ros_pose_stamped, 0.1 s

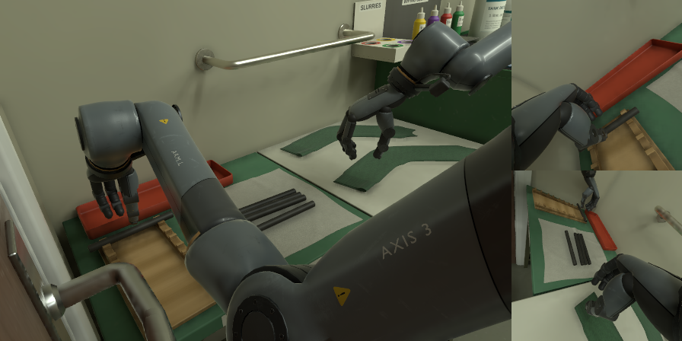R 454 -112 102, 0 -2 -100, 84 55 -1, 31, tips 17 23 123, 26 71 124, 6 71 125, -15 71 121. L 687 299 65, -1 1 -100, -99 13 1, 25, tips 17 -26 124, 25 -67 124, 6 -68 124, -14 -68 121. Camera 125 480 425, 66 -58 -48, -69 -72 -7
right_pose: {position: {x: 0.4541, y: -0.1121, z: 0.1018}, orientation: {x: 0.477, y: 0.879, z: -0.008, w: 0.004}}
right_gripper: {position: 0.0313}
right_thumb: {thumb_x: 0.0172, thumb_y: 0.0229, thumb_z: 0.1235}
right_index: {index_x: 0.0257, index_y: 0.0706, index_z: 0.1245}
right_middle: {middle_x: 0.0056, middle_y: 0.0709, middle_z: 0.1247}
right_ring: {ring_x: -0.0147, ring_y: 0.0712, ring_z: 0.1212}
left_pose: {position: {x: 0.6867, y: 0.2988, z: 0.0653}, orientation: {x: 0.661, y: -0.751, z: -0.005, w: 0.002}}
left_gripper: {position: 0.0248}
left_thumb: {thumb_x: 0.0171, thumb_y: -0.0261, thumb_z: 0.1236}
left_index: {index_x: 0.0253, index_y: -0.0671, index_z: 0.1244}
left_middle: {middle_x: 0.0056, middle_y: -0.0678, middle_z: 0.1241}
left_ring: {ring_x: -0.0144, ring_y: -0.0678, ring_z: 0.1210}

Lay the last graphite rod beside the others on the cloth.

right_pose: {position: {x: 0.4542, y: -0.1122, z: 0.1017}, orientation: {x: 0.477, y: 0.879, z: -0.008, w: 0.004}}
right_gripper: {position: 0.0314}
right_thumb: {thumb_x: 0.0171, thumb_y: 0.0228, thumb_z: 0.1235}
right_index: {index_x: 0.0258, index_y: 0.0701, index_z: 0.1247}
right_middle: {middle_x: 0.0056, middle_y: 0.0707, middle_z: 0.1247}
right_ring: {ring_x: -0.0151, ring_y: 0.0711, ring_z: 0.1212}
left_pose: {position: {x: 0.6864, y: 0.2990, z: 0.0596}, orientation: {x: 0.661, y: -0.750, z: -0.005, w: 0.002}}
left_gripper: {position: 0.0253}
left_thumb: {thumb_x: 0.0172, thumb_y: -0.0259, thumb_z: 0.1236}
left_index: {index_x: 0.0250, index_y: -0.0671, index_z: 0.1244}
left_middle: {middle_x: 0.0056, middle_y: -0.0679, middle_z: 0.1241}
left_ring: {ring_x: -0.0148, ring_y: -0.0678, ring_z: 0.1210}
